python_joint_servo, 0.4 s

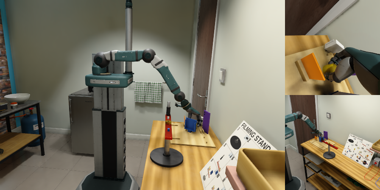R joints -88 77 69 -6 -24, 87 686 36, 25 7 -97, -29 96 0, 28, tips 16 25 125, 24 67 126, 6 68 125. Torso joints 836. Base. Camera 1318 441 511, -97 -11 -21, -12 99 2
arm.servo_j([-1.531, 1.352, 1.202, -0.098, -0.419])
arm.gripper.move(0.028)
arm.move_thumb(0.016, 0.025, 0.125)
arm.move_index(0.024, 0.067, 0.126)
arm.move_middle(0.006, 0.068, 0.125)
torso.move(0.836)
base.move(0.000, 0.000, 0.000)

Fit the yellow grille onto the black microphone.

arm.gripper.move(0.011)
arm.move_thumb(0.016, 0.031, 0.123)
arm.move_index(0.024, 0.063, 0.125)
arm.move_middle(0.006, 0.065, 0.125)
